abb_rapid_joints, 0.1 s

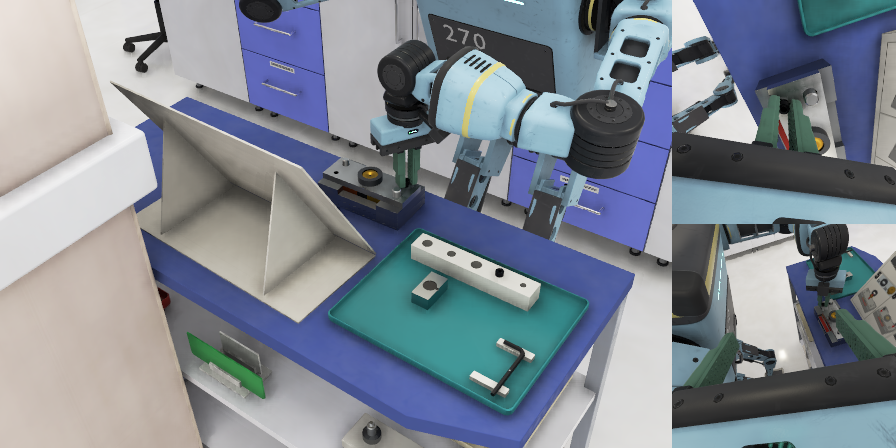R joints 55 60 21 135 -44 86 -12, 261 -233 350, 8 88 -46, 100 -8 3, 110. L joints 101 20 -83 108 -97 97 149, 411 34 70, 1 0 -100, 88 -47 1, 12. Torso joints 455. Base. Camera 1270 663 839, -57 -53 -63, -65 76 -6
T_ROB_R: MoveAbsJ [54.7,60.1,21.1,135.5,-43.7,86.4,-11.6], vmax, fine, tool0;
T_ROB_R: g_MoveTo 110.0;
T_ROB_L: MoveAbsJ [101.4,20.0,-82.6,108.3,-97.2,96.7,149.1], vmax, fine, tool0;
T_ROB_L: g_MoveTo 11.8;
Set_torso [455.5];
Set_base [0.0,0.0,0.0];

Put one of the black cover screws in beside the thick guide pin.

T_ROB_L: MoveAbsJ [101.9,20.1,-83.1,108.4,-96.9,96.1,130.9], vmax, fine, tool0;
T_ROB_L: g_MoveTo 0.0;
